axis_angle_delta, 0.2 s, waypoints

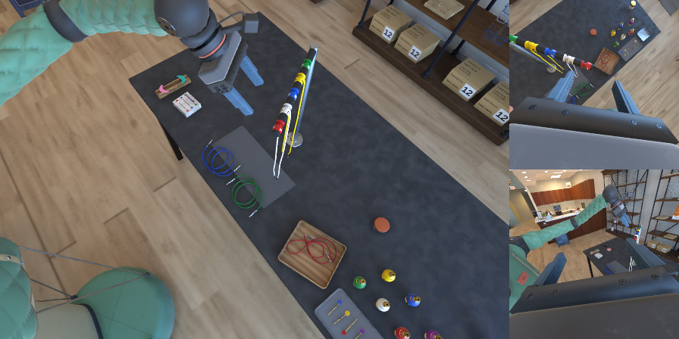R 449 -342 726, 38 92 -7, 92 -38 10, 110. L 823 2 617, 38 -40 -83, -72 -69 0, 70. Camera 613 -362 1118, 23 38 -90, 86 -51 0

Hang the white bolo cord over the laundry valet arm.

done
